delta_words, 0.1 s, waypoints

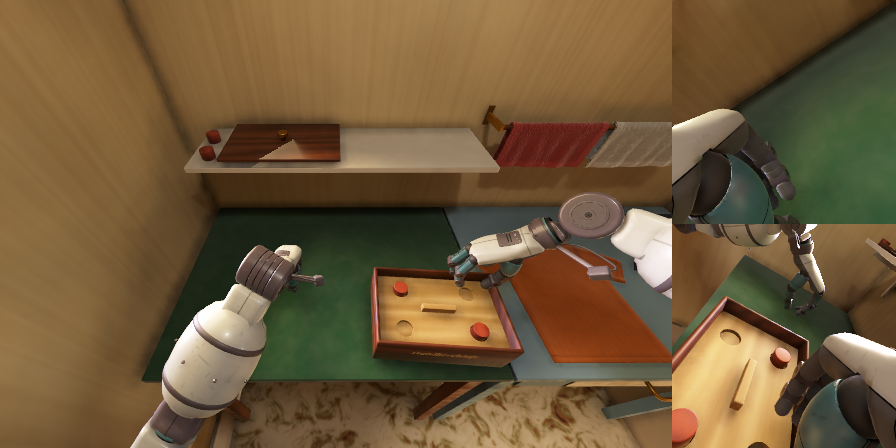R 331 538 334, -2 100 0, -97 -2 22, 38, tips 21 29 153, 30 87 155, 6 87 155. L -118 633 392, -1 100 1, 5 1 -100, 17, tips 21 -39 153, 30 -76 154, 6 -77 154. Base. Head 0 46. Camera 682, 0 72 70, 100 0 0

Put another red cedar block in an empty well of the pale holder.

R up 1 near 1 tipaway 0t500500500i500500500m500501500 L up 1 tipaway 1 open 1t500500500i500500500m500500500 B500500500 E499500
